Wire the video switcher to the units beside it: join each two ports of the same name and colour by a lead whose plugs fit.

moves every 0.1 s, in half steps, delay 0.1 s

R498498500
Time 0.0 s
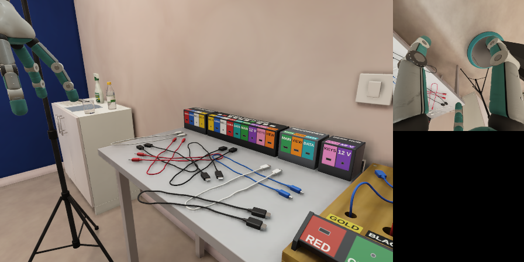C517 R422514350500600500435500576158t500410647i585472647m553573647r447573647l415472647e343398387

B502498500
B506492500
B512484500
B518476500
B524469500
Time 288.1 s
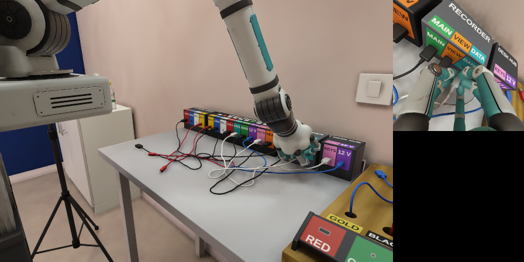C517 R579572420556568547545522414017t500483643i512496642m507510642r492518644l482490644e494440387

hold
hold
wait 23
R504498505500500504500
R513498510500502507500
R513498510501502505500
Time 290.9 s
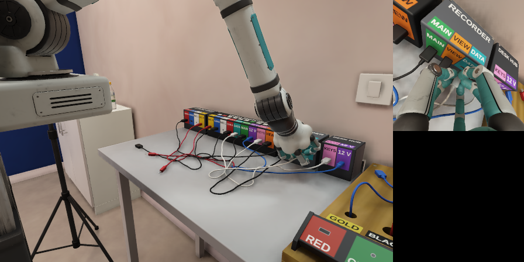C517 R580572421554570547544523413017t500483643i512496642m507510642r492518644l482490644e494440387

R508498507
R504496505
R502496504
R504498505
R506500506
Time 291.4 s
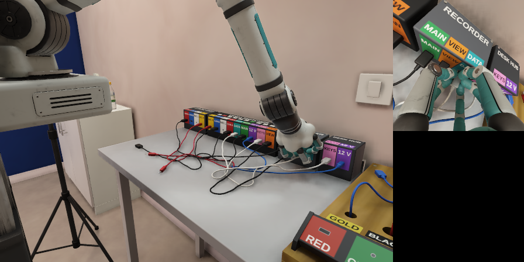C517 R581572422554570547544524413017t500483643i512496642m507510642r492518644l482490644e494441388

hold
Rr500493498l504505498
hold
hold
hold
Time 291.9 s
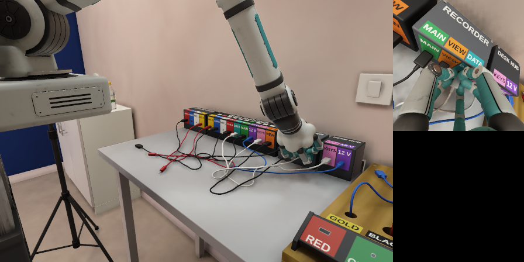C517 R582572422554570546544524413017t500483643i511496641m507510642r492518644l482491644e495441388

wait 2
R499498502
R497498498t500501499i499501499m499498499r501491496l506506497
R494496499i498501499r502490496l507506497
R494494499t500502500
R497492501t500501500
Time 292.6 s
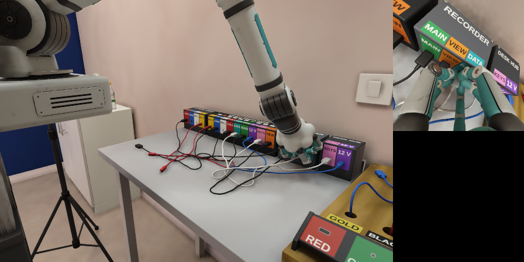C517 R581572422554570547544524413015t500484642i511496641m507510641r493517643l483490644e494441388

R501494503l505507496
R504496505
R506498506
R506498506
R506500506l505507497
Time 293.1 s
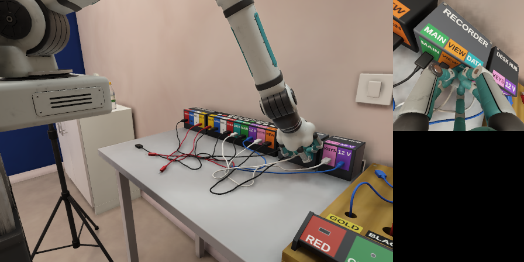C517 R582571422554570546544524413014t500485642i510496641m507510641r494517643l484490643e494440388

hold
hold
hold
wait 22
R505500503t500505497i494503496m496493495r504486492l511509493
R508500502t500512493i485506489m490486488r510478485l520513486
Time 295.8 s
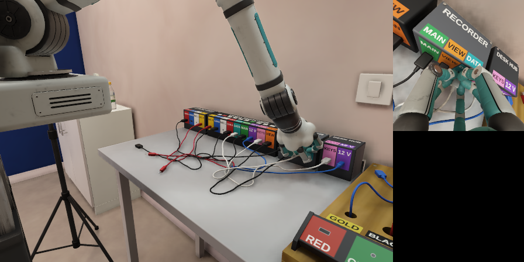C517 R582571422554570546544524413014t500485642i509496641m507510641r494517643l484490643e494441388

Ri485506488m490485487r510478484l521513485
R506500506t500504498i493503495m494491494r505485492l513511492
R508502507t500508495i488504491m490486488r508480486l519515486
R510502511
R513504513
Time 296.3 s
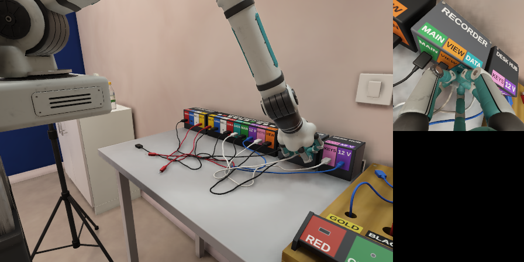C517 R582571422554571546543524413009t500489640i506498638m506509640r496515642l486488642e495441388

R515504514
R517504515
R517504515
hold
R515504514
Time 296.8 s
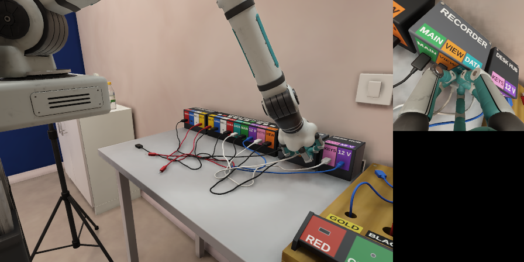C517 R583571423554570547544524413009t500489640i504499637m506509640r496515641l487488642e495442388

hold
hold
Ri493502494
hold
R516500517
R518500520
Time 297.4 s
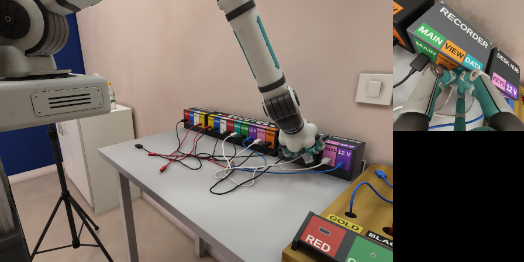C517 R583572423554570547544524413009t500489640i502500636m506509640r496515642l487488642e495443389

hold
hold
R514502515
R510502511
R512502512
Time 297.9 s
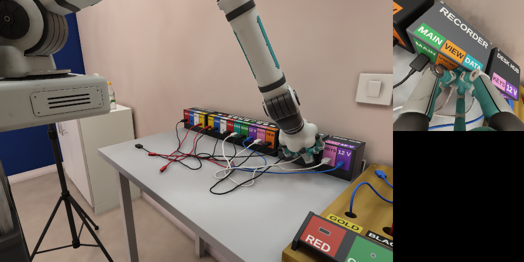C517 R583572423554570547544524413009t500489640i501500635m506509640r496515642l487488642e495443389

R516500512
R517504515
R516506517
R514504520
R514502523
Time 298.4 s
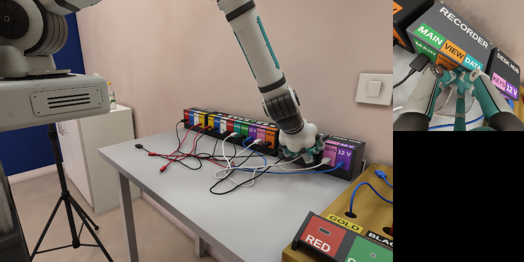C517 R584572423554570547544524413009t500489640i501500635m506509640r496515642l487489642e495443389

R515500521
R518498520
R519500519
R521502520
R521502520
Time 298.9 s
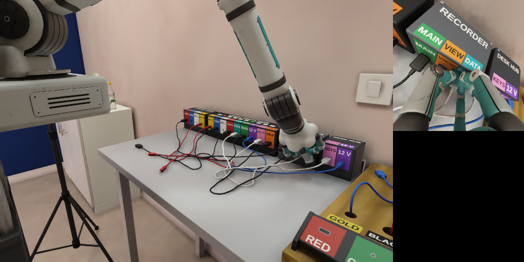C517 R584572423553571547544524413009t500489640i501500635m506509640r496515642l487489642e495443389

hold
hold
R512500512t500504498i497501498m495492495r504489494l510507494
R504498505t500501500i501500500m500499500r500499500l501500500
R502498504t500499500m500501500r500501500l499500500
R501498505m500501500
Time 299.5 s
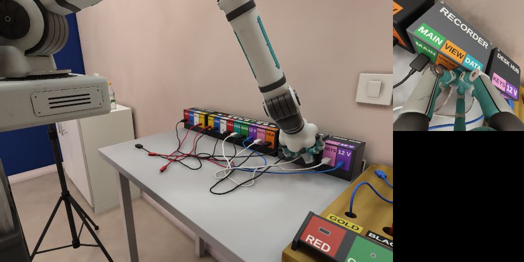C517 R583572423553570547544524414011t500488641i501500635m507510641r495517642l486488642e495442389

R501498503t500499499i502499500r500499499l499499500
R499498502t500499500i503499501m500501499r499499499l499499500
R492498498500500496500t500495501i508497503m503504500r496502500l495498501
R486498492501498491500t500491506i521493513m505506505r490503504l489503504
R477496484t500492505i516494512m504505505r492500503l493504504
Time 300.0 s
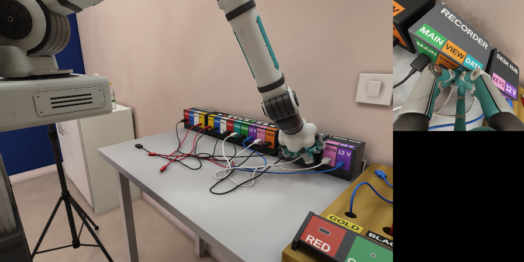C517 R582572423555569547545523414021t500483642i507498637m510514642r491520643l481488643e495442388

R475494483t500498502i507497506m500499501r498495500l501506500
R478496487t500504498i496501499m496494497r504492497l508505497
R485498491t500505498i494502497r505492497l508503497
Rt500497502i506498503m503503503r497504503l496499503
Rt500498503i507498504m503504504r497503504l497499504
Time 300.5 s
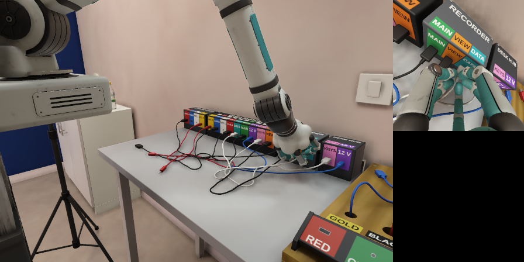C517 R578571420556568548546523414017t500482644i512496643m509512643r490514643l483494643e494440386

R499500502t500499502i505498503m502503503r499501503l499500503
R501500503t500500501i502499501m501501501r500500501l501500501
R502500504t500503499i495502498m497496498r503496498l505501498
R504498505t500501500i500500501m500499500r501499500l501500500
R508492507t500502499i498501499m498498499r502498499l503501499
